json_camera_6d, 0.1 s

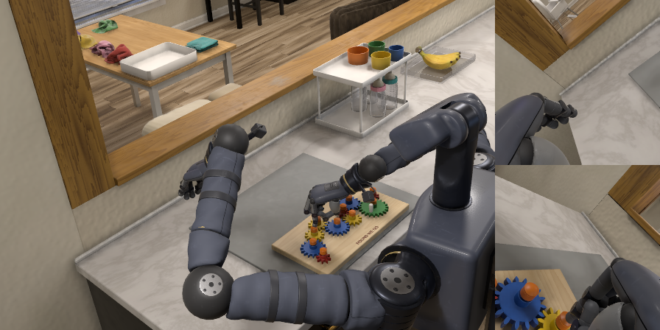R 189 160 1692, -20 83 52, -98 -18 -9, 0, tips 21 44 80, 17 48 124, 6 43 75, -10 40 67, -22 39 60. L -80 79 1403, 9 85 53, 72 31 -62, 96, tips 15 12 123, 21 -106 124, 4 -106 125, -13 -107 122, -28 -104 102. Base. Camera 1109, -10 -85 -52
{"right": {"position": [0.189, 0.160, 1.692], "rotation": [-0.020, 0.527, -0.850, -0.980, -0.177, -0.087], "gripper": 0.000, "thumb": [0.021, 0.044, 0.080], "index": [0.017, 0.048, 0.124], "middle": [0.006, 0.043, 0.075], "ring": [-0.010, 0.040, 0.067], "little": [-0.022, 0.039, 0.060]}, "left": {"position": [-0.080, 0.079, 1.403], "rotation": [0.691, -0.435, 0.577, 0.717, 0.310, -0.625], "gripper": 0.096, "thumb": [0.015, 0.012, 0.123], "index": [0.021, -0.106, 0.124], "middle": [0.004, -0.106, 0.125], "ring": [-0.013, -0.107, 0.122], "little": [-0.028, -0.104, 0.102]}, "base": [0.000, 0.000, 0.000]}

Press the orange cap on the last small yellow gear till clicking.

{"right": {"position": [0.190, 0.159, 1.693], "rotation": [-0.026, 0.523, -0.852, -0.986, -0.155, -0.066], "gripper": 0.000, "thumb": [0.021, 0.045, 0.080], "index": [0.017, 0.049, 0.124], "middle": [0.006, 0.043, 0.075], "ring": [-0.010, 0.040, 0.067], "little": [-0.022, 0.039, 0.060]}, "left": {"position": [-0.082, 0.079, 1.406], "rotation": [0.691, -0.434, 0.578, 0.716, 0.307, -0.627], "gripper": 0.096, "thumb": [0.015, 0.012, 0.123], "index": [0.021, -0.106, 0.124], "middle": [0.004, -0.106, 0.125], "ring": [-0.013, -0.107, 0.122], "little": [-0.028, -0.104, 0.102]}, "base": [0.000, 0.000, 0.000]}
